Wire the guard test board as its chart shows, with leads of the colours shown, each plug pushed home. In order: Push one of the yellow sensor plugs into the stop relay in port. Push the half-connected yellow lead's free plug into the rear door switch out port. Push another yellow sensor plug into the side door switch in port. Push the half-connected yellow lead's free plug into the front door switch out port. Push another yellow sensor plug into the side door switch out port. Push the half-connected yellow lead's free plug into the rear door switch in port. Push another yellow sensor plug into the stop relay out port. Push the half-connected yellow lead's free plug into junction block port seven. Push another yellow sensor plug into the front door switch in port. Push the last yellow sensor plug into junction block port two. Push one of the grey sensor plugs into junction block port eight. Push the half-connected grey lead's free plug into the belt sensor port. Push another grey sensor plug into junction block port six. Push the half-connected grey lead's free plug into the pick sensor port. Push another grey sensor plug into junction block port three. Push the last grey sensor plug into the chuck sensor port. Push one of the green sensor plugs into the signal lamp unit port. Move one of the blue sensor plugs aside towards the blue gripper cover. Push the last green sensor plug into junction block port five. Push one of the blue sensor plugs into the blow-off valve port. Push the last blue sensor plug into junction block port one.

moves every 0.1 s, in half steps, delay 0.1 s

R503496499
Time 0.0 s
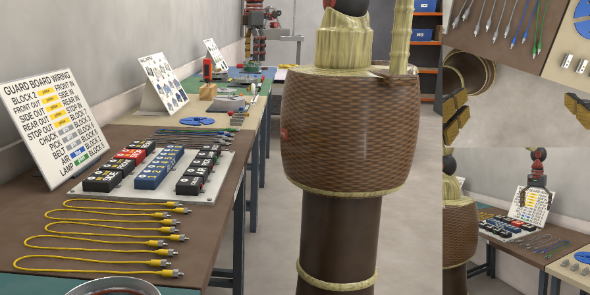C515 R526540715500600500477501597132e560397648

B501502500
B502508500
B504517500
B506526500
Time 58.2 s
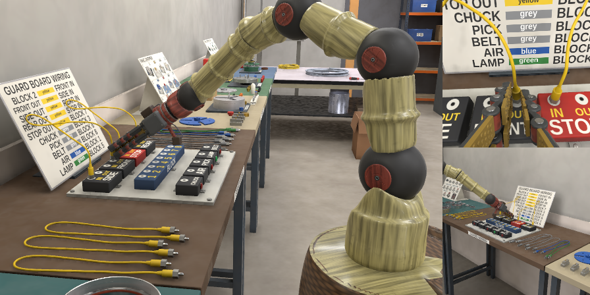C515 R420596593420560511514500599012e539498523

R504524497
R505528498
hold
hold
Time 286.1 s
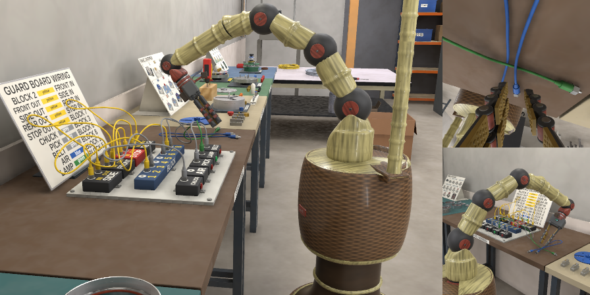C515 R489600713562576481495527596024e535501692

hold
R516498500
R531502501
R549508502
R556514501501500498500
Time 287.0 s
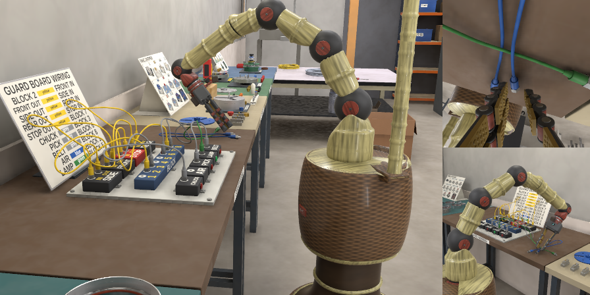C515 R500605713563576482495527596024e540498692

R503512495
R504508497
hold
hold
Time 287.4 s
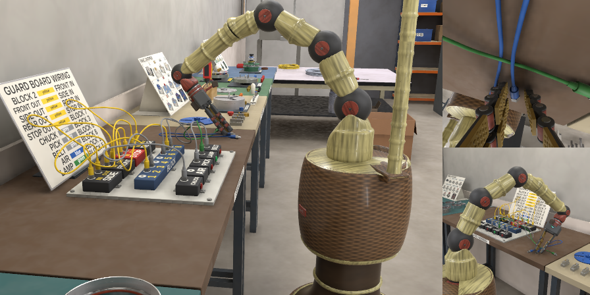C515 R500608712563576482495527596024e539499692

R504502497498500499476
hold
hold
hold
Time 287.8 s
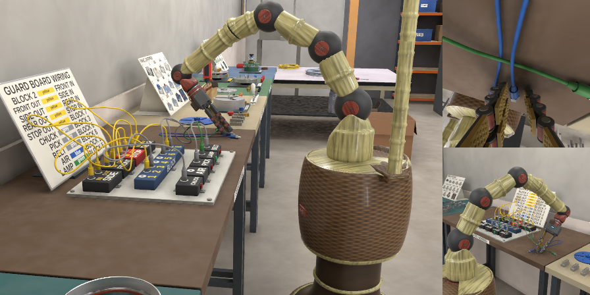C515 R500608712563575482495527596024e539499692

hold
R502500496
hold
hold
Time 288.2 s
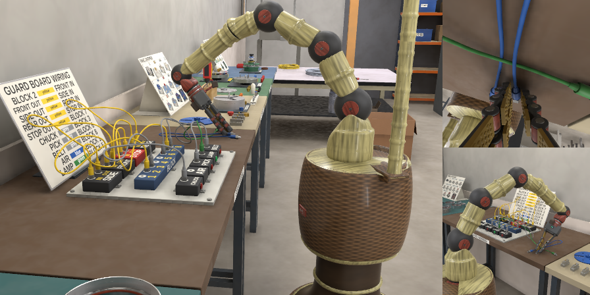C515 R500608712563575481495528596013e539499692

hold
hold
R492474507503498504500
R476450514502492505500
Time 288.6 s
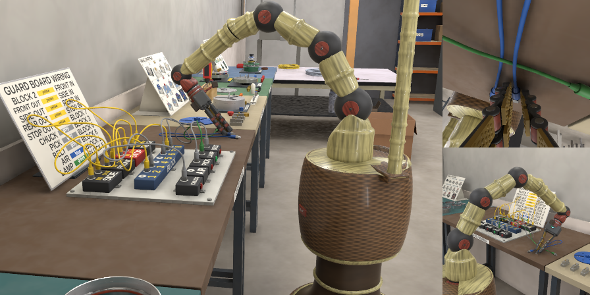C515 R500608712563575481495528596012e539500692

R450432520500480509500
R428440522499468511500
R410458523498462512500
R401476523499460511500
